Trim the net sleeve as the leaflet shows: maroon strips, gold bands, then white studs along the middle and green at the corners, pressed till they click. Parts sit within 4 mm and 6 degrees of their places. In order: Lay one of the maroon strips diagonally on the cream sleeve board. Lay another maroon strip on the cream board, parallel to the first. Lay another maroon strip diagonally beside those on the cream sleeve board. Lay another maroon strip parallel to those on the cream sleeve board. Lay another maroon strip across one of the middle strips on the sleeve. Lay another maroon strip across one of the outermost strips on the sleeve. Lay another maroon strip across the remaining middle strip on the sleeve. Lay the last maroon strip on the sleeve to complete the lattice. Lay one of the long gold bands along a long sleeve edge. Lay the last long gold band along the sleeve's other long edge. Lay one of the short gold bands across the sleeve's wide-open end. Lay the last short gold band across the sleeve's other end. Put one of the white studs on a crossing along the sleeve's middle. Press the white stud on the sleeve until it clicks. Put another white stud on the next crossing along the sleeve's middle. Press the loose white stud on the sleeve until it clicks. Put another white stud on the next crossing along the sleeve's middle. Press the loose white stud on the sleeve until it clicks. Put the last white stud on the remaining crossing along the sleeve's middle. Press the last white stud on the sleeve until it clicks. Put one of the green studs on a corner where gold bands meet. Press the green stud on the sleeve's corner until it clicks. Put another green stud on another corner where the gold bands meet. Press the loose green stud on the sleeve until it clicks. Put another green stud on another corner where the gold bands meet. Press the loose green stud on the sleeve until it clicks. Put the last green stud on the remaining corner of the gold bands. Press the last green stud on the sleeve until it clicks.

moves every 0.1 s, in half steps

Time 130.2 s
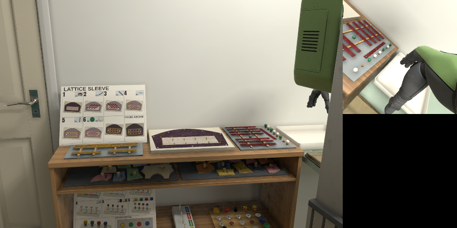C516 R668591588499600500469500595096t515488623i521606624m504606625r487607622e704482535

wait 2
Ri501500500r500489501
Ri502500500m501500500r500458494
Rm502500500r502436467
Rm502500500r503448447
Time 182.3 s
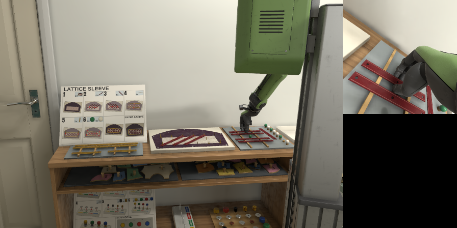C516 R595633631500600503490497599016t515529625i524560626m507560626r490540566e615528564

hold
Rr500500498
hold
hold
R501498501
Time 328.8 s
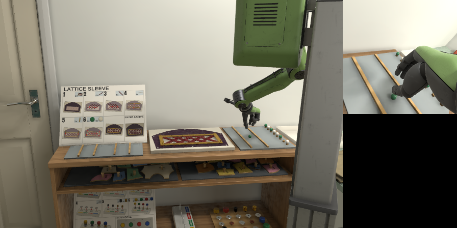C516 R597620616506597525572479566024t515527625i524566625m507567625r490540566e623538552

R533496476492464497500
R526496472489466497500
R523500463486466496500
R523504453483468499500
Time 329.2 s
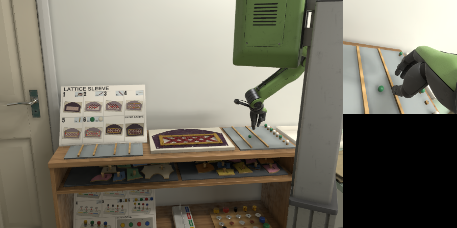C516 R603620610502598518553484583024t515527625i524566625m507567625r490540566e633526554

R525506443480470499500
R525508443480474499500
R521506452482480497500
R516504467487488498500
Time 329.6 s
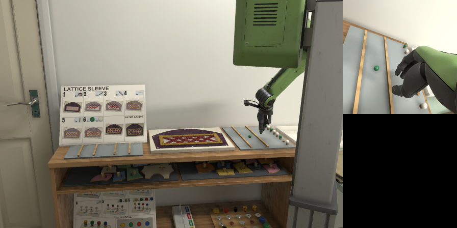C516 R608621599501600505538494592024t515527625i524566625m507567625r490540566e637515556

R507504483
hold
R499500499500500500500
hold
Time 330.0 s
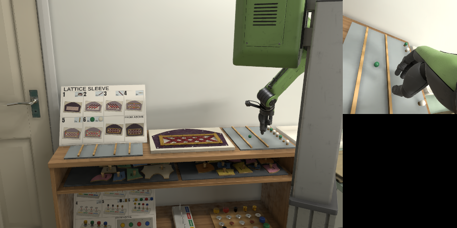C516 R608621598502600504537496593024t515527625i524566625m507567625r490540566e638514556

hold
R500500500 B500500495
B500500481
R503500500 B500500461
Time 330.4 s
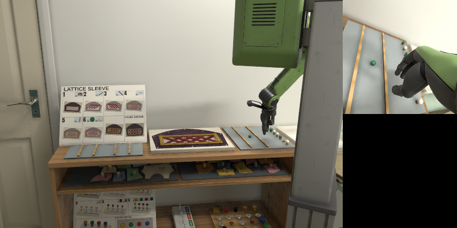C516 R612621596502600504540496592024t515527625i524566625m507567625r490540566e640514554

R504500499 B500500446
B500500441
B500500447
B500500461
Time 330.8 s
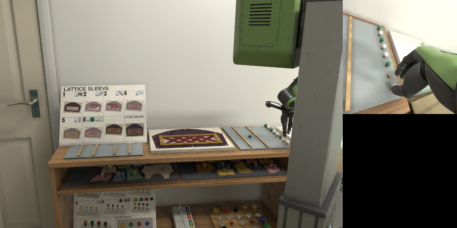C516 R635621588502600504554496584024t515527625i524566625m507567625r490540566e654514543

B500500480
hold
R496500501
hold
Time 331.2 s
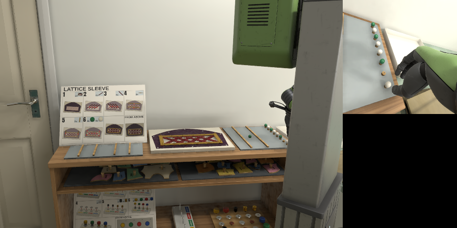C516 R637621587503600504556496583024t515527625i524566625m507567625r490540566e657514540

hold
hold
R497508503
R493516507500502500500
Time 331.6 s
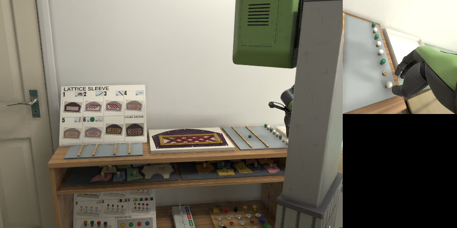C516 R636622588503600504556496583024t515527625i524566625m507567625r490540566e657515539

R493522507500504500500
R496522504500506500500
R499526501500508500500
R497526500500510500500
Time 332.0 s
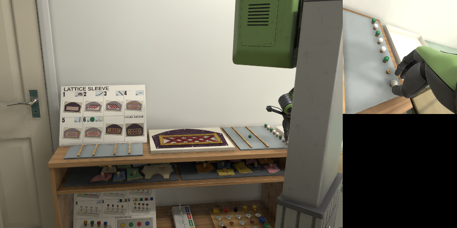C516 R635628588503600503559496580024t515527625i524566625m507567625r490540566e655523534

R497522500500508500500
R500516500500506500500
R500508500500504500500
R500504500
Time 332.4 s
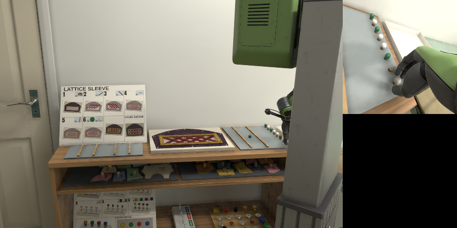C516 R635631588503600503563496578024t515527625i524566625m507567625r490540566e653529532

hold
R500500500
Rt500505500i500496500m500496500
Rt500506500i500495500m500495500
Ri500495500
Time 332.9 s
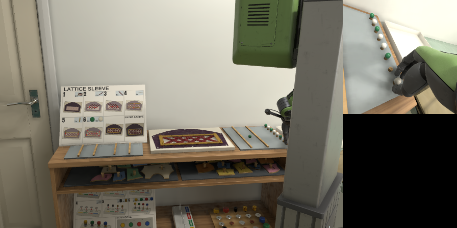C516 R635631588503600503563496578018t515530625i524563625m507564625r490540566e653529532

Rt500505500i500495500m500495500
Rt500505500i500495500m500495500
Rt500505500i500495500m500495500
Rt500500499i500494500m499500500
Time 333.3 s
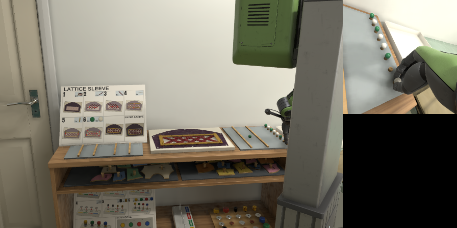C516 R635631588503600503563496578009t515534625i524558626m507559626r490540566e653529532

Rt500505498i499498499m499498499
Rt500506498r500500498
Rt501507499i499499499m500497499r500500497
Rt501506499i500498499
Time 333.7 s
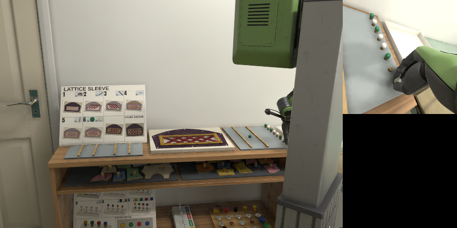C516 R635631588503600503563496578008t515535624i524558626m506559625r490540564e653529532

Ri500497499r500500497
Rm500497499r500501498
hold
R500496500
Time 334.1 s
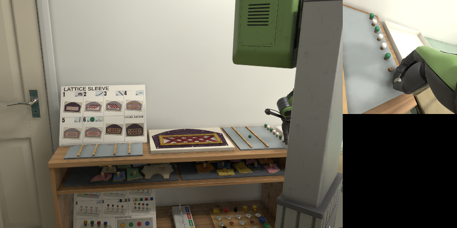C516 R635631588503600503563496578008t515535625i524558626m506559626r490541561e653529532

R500492500
R500486500501498499500
R499480499
R493470501503496500500
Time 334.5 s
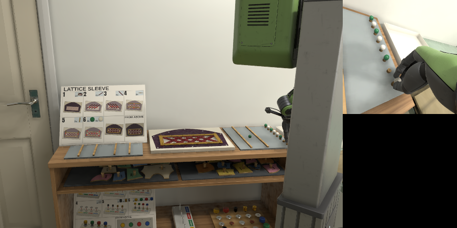C516 R635628588503600504562495578008t515535625i524558626m506559626r490541561e654526533

R484466503503492500500
R464476505500490500500
R444490507499490501500
R419494511497488500500
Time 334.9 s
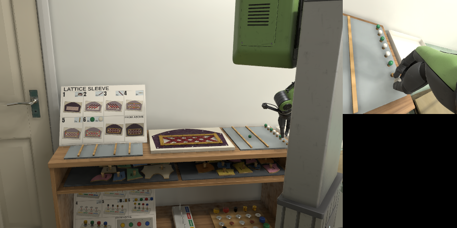C516 R628623589502600505557494582008t515535625i524558626m506559626r490541561e655523536

R400492514497484500500
R390486517496480501500
R390482517496480501500
R391476516497480500500t499505499i499497499
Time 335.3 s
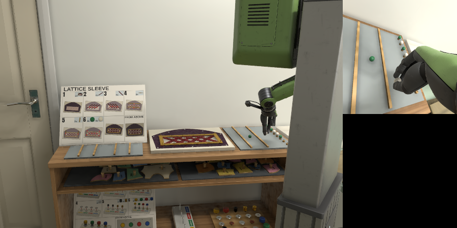C516 R607621593502600503546496589008t515535625i524558626m506559626r490541561e648534535

R393470515499480501500
R396464515499478501500
R394462514499478501500
R396456512499478501500
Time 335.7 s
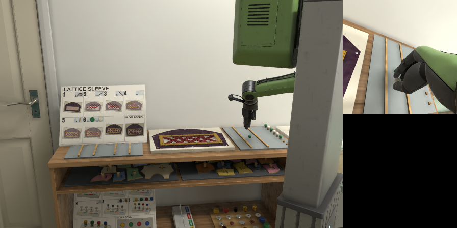C516 R584613596501600502532498595008t515535625i524557625m506559626r490541561e638544535

R400452511499478501500
R403446511499478501500
R404442510500476503500
R407438507501476501500
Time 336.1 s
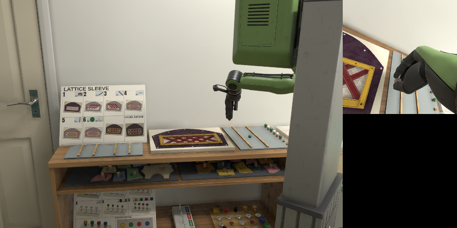C516 R564602598500600502516498599008t515535625i524557625m506559626r490541561e626552537

R410434505501476501500
R413430502503474500500
R418428501503474500500
R433438500503480500500
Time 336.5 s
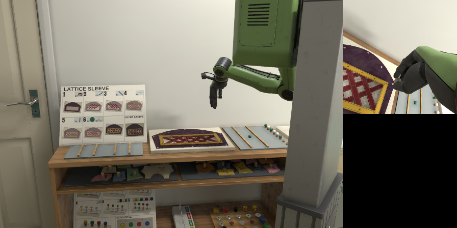C516 R546587599500600503498497600008t515535625i524557625m506559626r490541561e612557540

R455454500503486500500
R477476499501492501500
R493492498500496500500
hold
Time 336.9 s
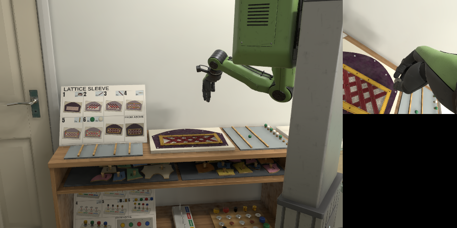C516 R540581599500600504491495599008t515535625i524557625m506559626r490541561e606558541

hold
hold
hold
R500502500
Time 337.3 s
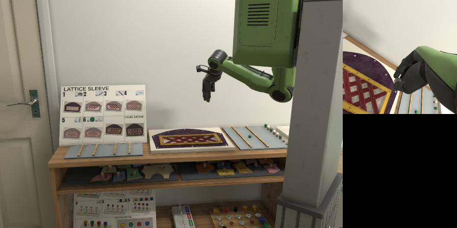C516 R540581599500600504490496599008t515535625i524557625m506559626r490541561e606558541

hold
hold
hold
R500504500
R500512500e500512500
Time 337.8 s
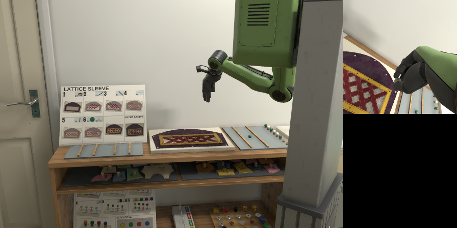C516 R540582599499600504490496599008t515535625i524557625m506559626r490541561e606558541

R500524500e499526501
R500536500e499538501
R500546500e501542499
R500554500t501506498e502544496
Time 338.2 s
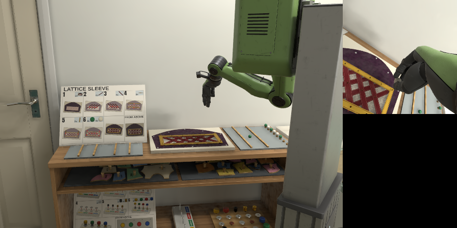C516 R540589599499600504490496599008t515535625i524557625m506559626r490541561e607565541

R499550499e500544497
R499546499e499544499
R499544499e500544500
R500544500e500544500
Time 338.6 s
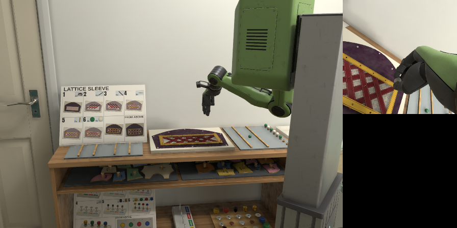C516 R540599599499600504490496599008t515535625i524557625m506559626r490541561e607575541

R500542500e499544501
R500544500e500544500
R499544499e500544500
R499544499e500544500
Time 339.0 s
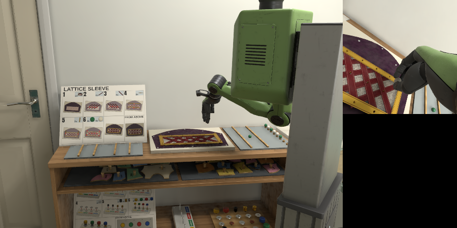C516 R540609599499600504490496599008t515535625i524557625m506559626r490541561e607584541

R499544499e499544499
R499544501e499544501
R500544500e499544501
R500536500e497544503
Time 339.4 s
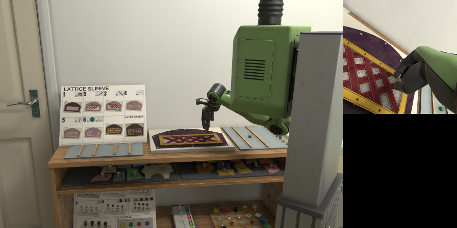C516 R540618599499600504490496599008t515535625i524557625m506559626r490541561e607594541

R499524499e498536504
R499512499e497518503
R500504500
hold
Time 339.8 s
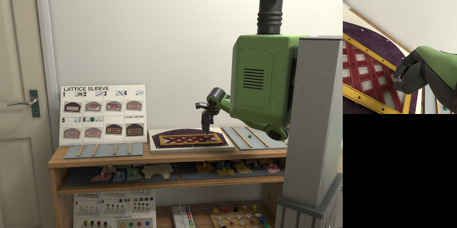C516 R540621599499600504490496599008t515535625i524557625m506559626r490541561e606598541

hold
hold
R501514499500498500500
R503524497500496500500
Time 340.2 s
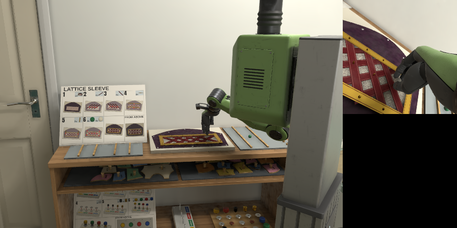C516 R540623599499600504490496599008t515535625i524557625m506559626r490541561e607598541

R503522497500496500500
R499512499
R497506500500498500500
R500506500
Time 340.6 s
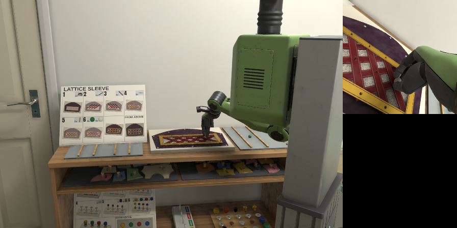C516 R540626599499600504488496599008t515535625i524557625m506559626r490541561e608599540

R500506500500498500500
R500506500
R500508500500498500500
R500508500
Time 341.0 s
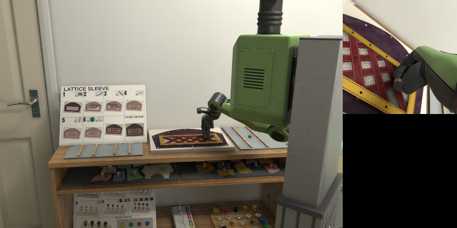C516 R540627599499600504486496599008t515535625i524557625m506559626r490541561e608599539

hold
hold
hold
Rt500503499i500499499m500498499
Rt499500500i500499500m500499500
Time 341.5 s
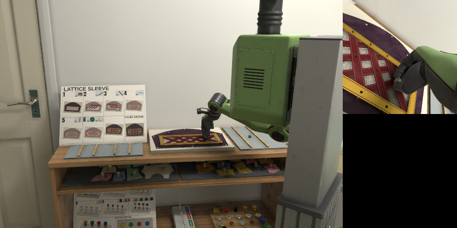C516 R540627599499600504486496599008t515535625i524557625m506559626r490541561e608599539

Rt500498500i500502500m500502500
Rt500497500i500503500m500503500
Rt500497500i500504500m500504500
hold
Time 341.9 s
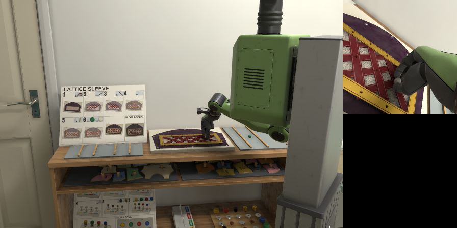C516 R540627599499600504486496599014t515532625i524560625m506562626r490541561e608599539

Rm500501500r500499502
Rr500499504
R501496499
R501490499500502500500r500500503
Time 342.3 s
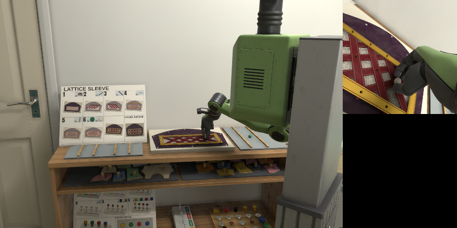C516 R540627599499600504486496599016t515531625i524562625m506563626r490540564e608599539

R500488497
R499488499500502500500
R500490500
hold
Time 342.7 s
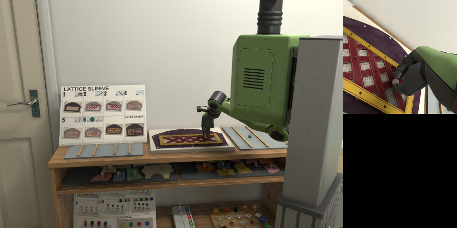C516 R540625598499600504488496599016t515531625i524562625m506563626r490540566e608598540

hold
Rt500506500i500495500m500495500
Rt500507500m500494500
Ri500494500m500494500
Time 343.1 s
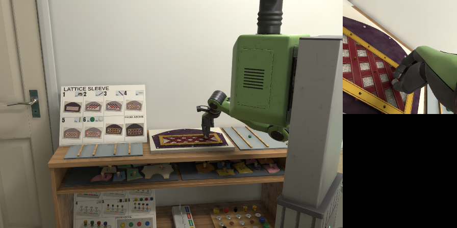C516 R540625598500600504488496599007t515536625i524558626m506558626r490540566e608598540

Rt500506500i500494500m500494500
Rt500506500i500494500m500494500
Rt500503499i499497499m500498499
Rt501507497i499496498m500496498r500500499
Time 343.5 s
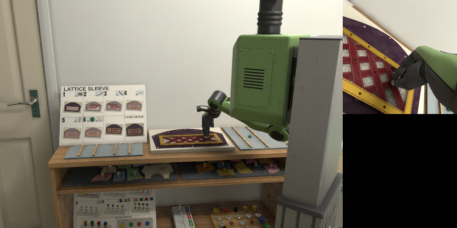C516 R540625598500600504488496599000t515541625i524552625m506553625r490540566e608598540

R499504499t501511496i498495498m500495497r500500497
R500508500t502514495i498493498m500493497
R503512500t502514495i498493498r500500497
R503518500r500500497
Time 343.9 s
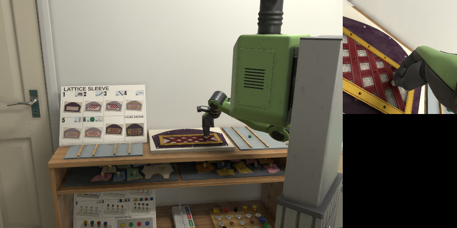C516 R540625599499600505487495599000t515544624i523551625m507551624r490540562e608598540

R504522502499498499500m499494498
R506526500r500500497
R507530502t501508498i499496499m499497500r500501497
R508532503t501505498i499496498m500499500r500501498
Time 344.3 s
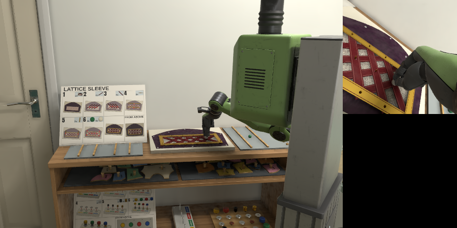C516 R540626598498600506486494599000t515544624i524552626m506550624r490541559e609598539

R510534505i499496498r500501500
R510534505
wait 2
R505524503r500500501
R503516503
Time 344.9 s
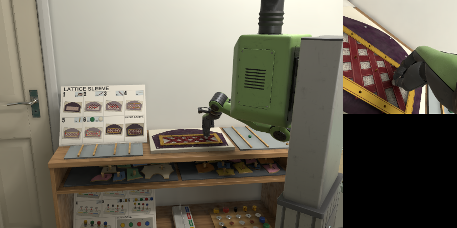C516 R540626598498600506486494599000t515544623i524553625m506550624r490542559e609598539

R500506500496502498500r499500500
R499500499r500500499
R497498500499502499500t500501499i499499499m500502500r500500501
R497500500t500493501i500505500m500507501r501499504
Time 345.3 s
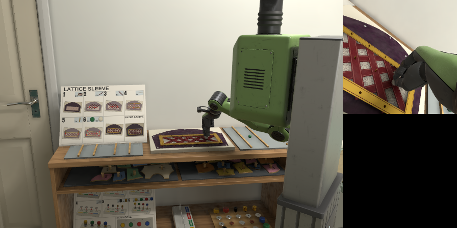C516 R540625598499600504487496599000t515543623i524552625m506551624r490542559e608599540

R499504499500500500500t500489501i501509500m500511501r500499507
R500506500t500489501i501509500m500511501r500499505
R499510501500498500500i500506500m501512502
R499512501m500506501
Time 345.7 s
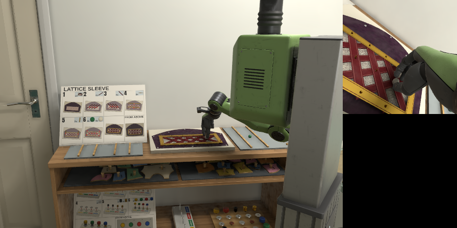C516 R540626598499600504487496599014t515532624i524561625m506562625r490540566e608599539

R499512501500498500500m500501500
R500510500500498500500m500498500
R500506500500498500500
hold
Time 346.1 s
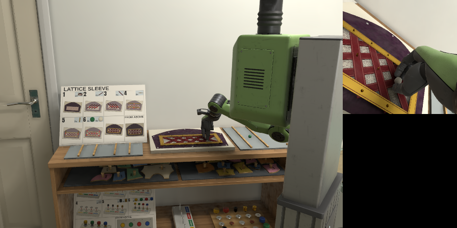C516 R540628598499600504485496599016t515531624i524562625m506563625r490540566e608599538

hold
Rt500504500i500497500m500496500
Ri500496500m500495500
Rt500505500i500496500
Rt500499500i500495500m500500499
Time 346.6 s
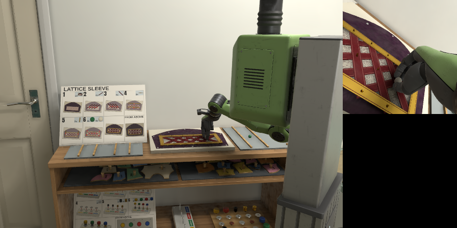C516 R540628599499600504485496599010t515534625i524559625m506559626r490540566e608599538

Ri500495500m500501500
Rt500505499i499499500m500497499
Ri499499499r500500498
Rt500506499r500500497
R500498500i500498499
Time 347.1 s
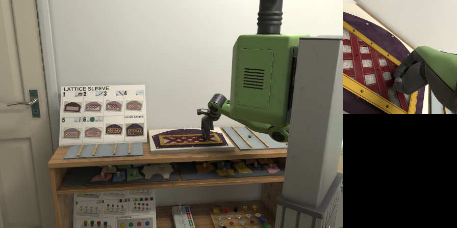C516 R540628599499600504485496599009t515535625i524558626m507559626r490540564e608599538

R500494500500502500500m500497499r500500497
Rr500501498
R500494500
hold
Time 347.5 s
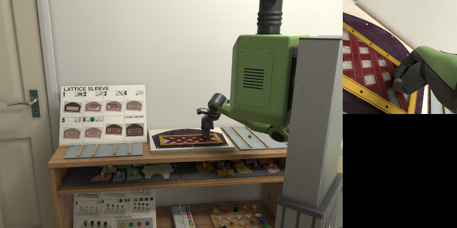C516 R540628599499600504486496599009t515535625i524558625m507559626r490541561e608599539

hold
hold
R500496500t500502499i500499499m500499499
R500492500t500499500i500501500m500501500
R500490497500502500500t500498500i500502500m500502500
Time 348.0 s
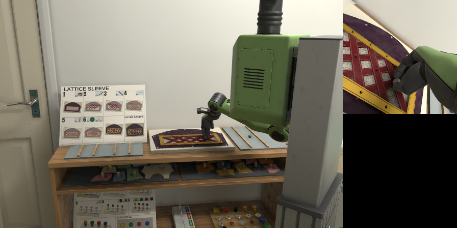C516 R540627599499600504486496599009t515534625i524558625m507558625r490541561e608599539

R500490500t500497500i500504500m500504500
R500484506500504500500t500493500i500508500m500508500r500499502
R501476513503506500500m500506500r500499503
R500474527504510502500r500499504
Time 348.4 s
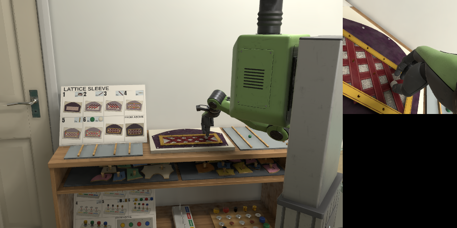C516 R540623600499600505489495599021t515529625i524565625m507565625r490540563e607598541

R503476546505516503500
R515484562503524503500r500500502
R526494571500532500500
R536506567497536500500
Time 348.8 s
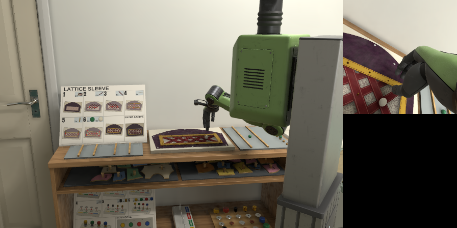C516 R542620611499600507506493600024t515527625i524566625m507566625r490540566e604595548

R543512561496536498500
R548508557497536497500
R546498558499536499500
R548496557500536500500
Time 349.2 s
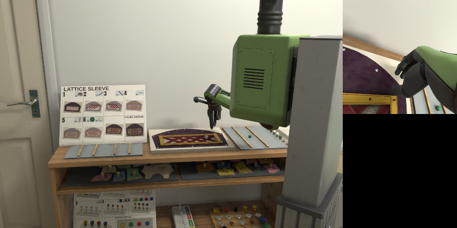C516 R551622624501600504531496595024t515527625i524566625m507566625r490540566e602590555

R548494554501534499500
R541496541500528500500
R531498526500522500500
R519500512
